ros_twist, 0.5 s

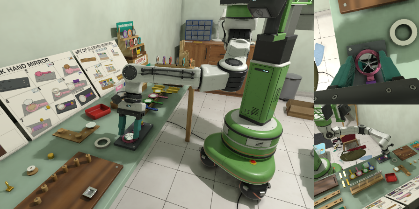R 954 3 41, 33 22 -92, 54 -84 -1, 52. Camera 1194 529 456, -52 -72 -46, -81 59 -1

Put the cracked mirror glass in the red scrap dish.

twist: {linear: {x: 0.001, y: -0.001, z: -0.008}, angular: {x: 0.00, y: 0.00, z: -0.02}}
gripper: {position: 0.040}
